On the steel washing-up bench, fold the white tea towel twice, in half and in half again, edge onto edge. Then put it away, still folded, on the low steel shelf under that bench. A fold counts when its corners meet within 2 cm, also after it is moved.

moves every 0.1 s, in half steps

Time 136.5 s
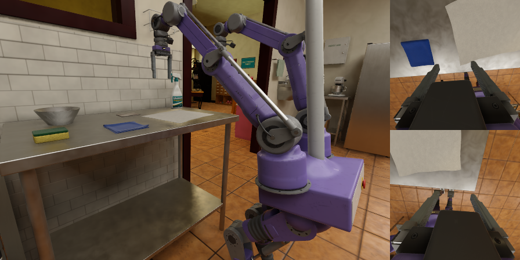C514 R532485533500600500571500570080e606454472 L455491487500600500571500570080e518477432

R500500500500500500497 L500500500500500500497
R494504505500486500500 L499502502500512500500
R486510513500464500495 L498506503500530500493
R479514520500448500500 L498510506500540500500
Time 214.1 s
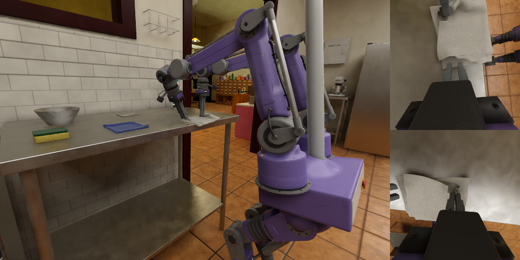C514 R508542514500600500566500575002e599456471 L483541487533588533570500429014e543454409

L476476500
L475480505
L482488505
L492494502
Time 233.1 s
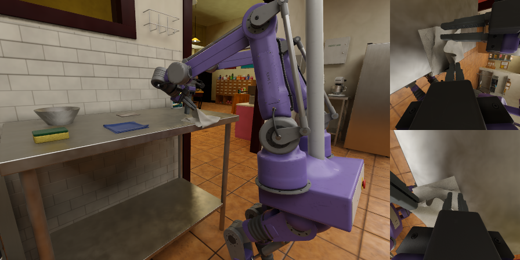C514 R486536500491599496455500589014e590460470 L497527482558558557541418541002e546452404

R504468537
R502484521
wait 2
R500500500
hold
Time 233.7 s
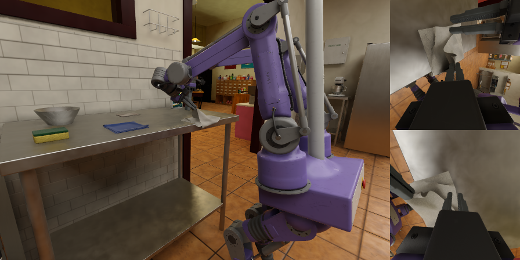C514 R486533504491599495455500589014e589461472 L497527482558558557541418541002e546452404

R501498503 L496502502
R504494508 L478512514
R508492513 L459524528
R510490514 L453540533
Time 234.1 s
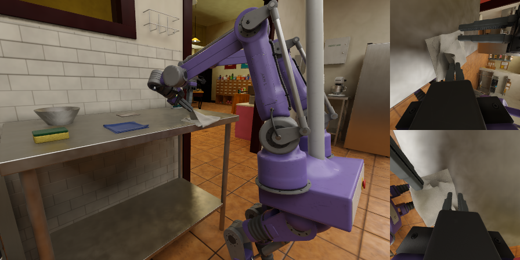C514 R487532506491599496455500589014e590460472 L491531486558557557541418541002e541454407

R511490512 L456552528
R512494508 L467552519
R509498504 L480542511502500501512
L494520505
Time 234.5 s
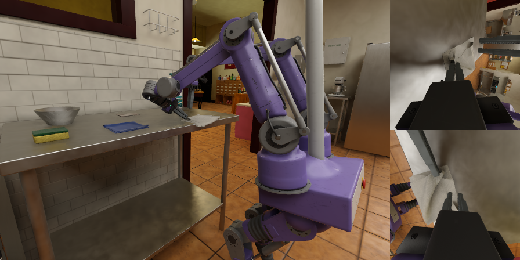C514 R489531507491599495455500589014e592459472 L485541489559557558541418540002e531459412

L501500503500500500514
hold
L499496497
L491498492
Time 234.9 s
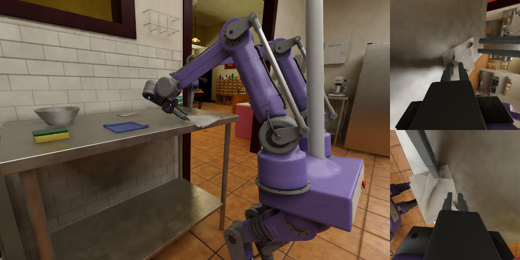C514 R489531507491599495455500589014e592459472 L485540489559557558541418540016e531459412

L486500485
L483498479
L481494475
L485490475
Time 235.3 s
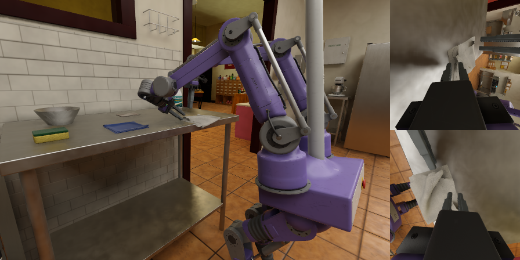C514 R489531507491599495455500589014e592459472 L482540485559557558541418540016e530459412

L492488480
L496490488
L499492494
hold
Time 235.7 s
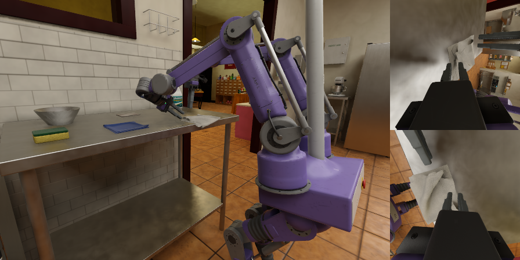C514 R489531507491599495455500589014e592459472 L481537482559557558541418540016e530459410

hold
hold
R511502505498522499497 L501494506492500509500
R519502511499544497496 L503486514484500516500
R524502514499554494500 L506484519481500521500
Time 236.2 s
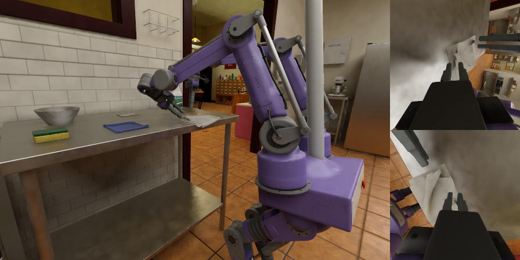C514 R491531509491600497470501596009e593459472 L481536484555564554545423545016e533457410

R524504514499556494500 L506488519481500521500
R523506513499556494500 L505494521481500521500
R523506513499556494500 L506500523481500521500
R524506514499556494500 L506502523478500521500
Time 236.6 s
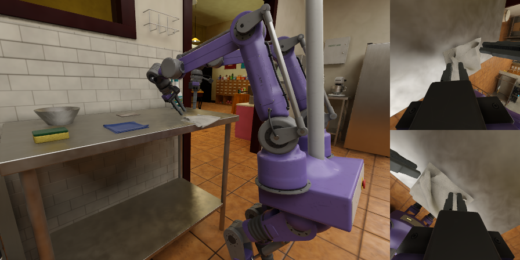C514 R497532511494600499513502599009e595458471 L482535488544579543557439555016e540455410

R525508513499556494491 L506502523478500521500
R525510513499556494500 L506504523481500521500
R524514512500554493500 L506506523481500521500
R519520511501546496500 L505516518483498517500
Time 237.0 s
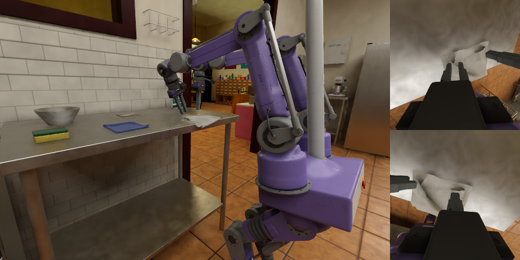C514 R502534514499600500553501585000e597457471 L483535493530591529565458563016e542454411

R514526507499536497500 L503526514488498514500
R509526504499520497500 L499528509
R505526503 L496524502499500502500
R505524506 L494520498
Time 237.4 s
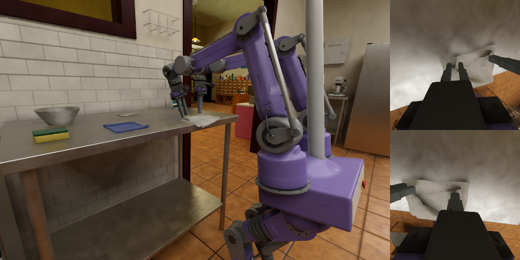C514 R504540516500600500566500575000e597457472 L483541495524594524567466566016e542455412

R509520508 L496514499
R510516510 L497508501
R510512510 L500504500
R509506508
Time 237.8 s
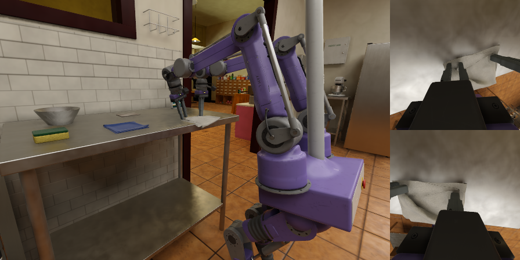C514 R506544518500600500566500575000e597457472 L483543495524594524567466566016e541455413

R507504507 L500498500
R508502503 L498490499
R507500497 L498480496
R507500493 L496468485
